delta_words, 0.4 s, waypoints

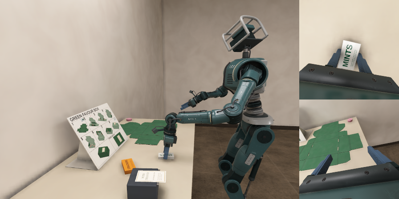R 278 337 1592, -85 49 20, 23 0 97, 110. L 71 469 958, -19 98 0, 6 1 100, 49. Base. Camera 1266, -1 16 99, 100 4 0

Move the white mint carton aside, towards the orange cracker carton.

R right 0 L right 1 away 1 tipaway 0 open 15
